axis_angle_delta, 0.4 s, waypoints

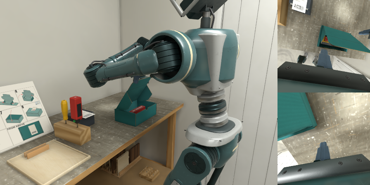R 607 -246 113, 2 3 -100, 100 7 2, 0. L 392 22 272, 34 -8 -94, 15 -98 14, 0. Base. Camera -367 804 507, 66 -70 -27, -73 -69 0

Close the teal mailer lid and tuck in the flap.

right position: 0.3 9.4 -0.8; rotation: -0.25 0.19 0.95 5.2; gripper: 0.0
left position: 0.6 -5.0 0.7; rotation: 0.06 -0.96 -0.26 5.0; gripper: 0.0
base: 0.0 0.0 0.0
